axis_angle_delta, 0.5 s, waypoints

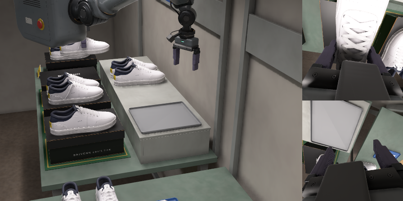R 331 -489 434, 0 0 -100, 0 -100 0, 94. L 436 381 330, 0 0 -100, -50 -86 0, 73. Base. Camera -949 -1500 1004, 66 63 -42, 69 -73 0

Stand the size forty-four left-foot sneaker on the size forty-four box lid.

right position: 0.0 0.0 0.0
left position: -4.1 10.6 -2.8; rotation: -0.11 0.09 0.99 0.9; gripper: 6.3
base: 0.0 0.0 0.0
